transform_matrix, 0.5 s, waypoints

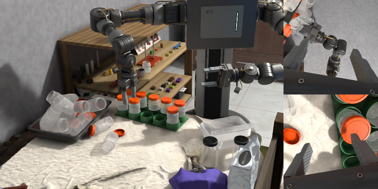R 371 -474 133, 0 1 -100, -90 44 0, 71. L 435 -110 268, 17 -99 0, 32 5 95, 76. Base. Camera 1943 -281 923, -90 -7 -44, -6 100 -5
right matrix: -0.437 -0.899 0.003 0.371 -0.899 0.437 0.014 -0.474 -0.014 0.003 -1.000 0.133; gripper: 0.071
left matrix: 0.932 0.319 0.172 0.435 0.163 0.054 -0.985 -0.110 -0.324 0.946 -0.002 0.268; gripper: 0.076
base: 0.000 0.000 0.000

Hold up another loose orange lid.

right matrix: -0.592 -0.806 0.006 0.484 -0.806 0.592 0.002 -0.517 -0.005 -0.004 -1.000 0.097
